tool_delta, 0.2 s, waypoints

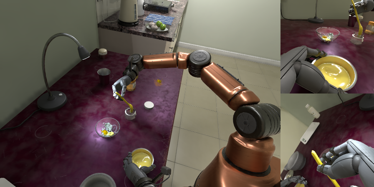R -46 488 550, 20 10 -98, -90 42 -14, 0, tips 13 32 105, 20 45 105, 3 44 105, -11 42 102. L 52 600 316, 33 57 75, 91 0 -41, 81, tips 13 11 103, 19 -90 104, 4 -84 106, -10 -81 102. Camera 634, 5 65 76, 100 -8 0

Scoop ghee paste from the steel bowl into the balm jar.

R495508500500500507499t500528486i497482491m500496498r502491495 L498501501500500499490t499490502i497514504m501504500r500500501
